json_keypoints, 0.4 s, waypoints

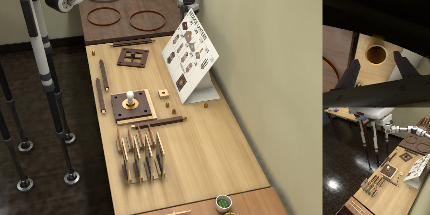R 901 125 121, 1 -1 -100, 50 -86 2, 72. Base. Camera 297 -1649 1275, 18 69 -70, 97 -23 2
{"arm": {"points": [899.7, 125.9, 240.6, 878.0, 164.3, 119.9, 924.3, 84.9, 121.3]}, "base": [0.0, 0.0, 0.000]}

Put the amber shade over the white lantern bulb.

{"arm": {"points": [903.8, 126.8, 202.7, 881.7, 164.9, 82.0, 928.5, 85.9, 83.4]}, "base": [0.0, -0.1, 0.000]}
